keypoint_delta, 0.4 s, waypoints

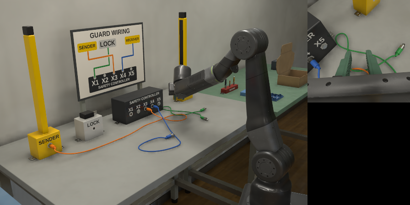R 111 476 1522, -1 67 74, 100 0 1, 29. Base. Camera 569, -1 31 95, 100 3 0

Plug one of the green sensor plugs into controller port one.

R520515520584499505574499462 B500500500
